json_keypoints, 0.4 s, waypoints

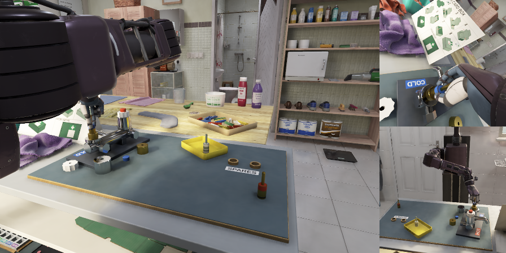R 513 133 929, 2 -1 -100, 86 50 2, 13, tips 13 26 104, 21 51 105, 6 52 105, -8 36 47, -19 36 43. Base. Camera -114 -383 1155, 92 26 -30, 27 -96 -1
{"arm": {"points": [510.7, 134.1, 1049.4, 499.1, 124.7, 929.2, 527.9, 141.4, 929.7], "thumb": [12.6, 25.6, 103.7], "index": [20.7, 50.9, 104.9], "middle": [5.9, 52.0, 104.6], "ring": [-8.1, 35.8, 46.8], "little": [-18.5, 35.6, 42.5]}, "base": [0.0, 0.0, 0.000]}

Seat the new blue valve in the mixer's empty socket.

{"arm": {"points": [511.2, 133.9, 1054.2, 493.5, 121.0, 934.0, 533.0, 144.1, 934.4], "thumb": [12.5, 17.0, 103.9], "index": [21.5, 59.7, 105.4], "middle": [6.1, 60.2, 104.9], "ring": [-8.2, 35.9, 46.6], "little": [-18.3, 35.7, 42.5]}, "base": [-0.2, 0.0, 0.000]}
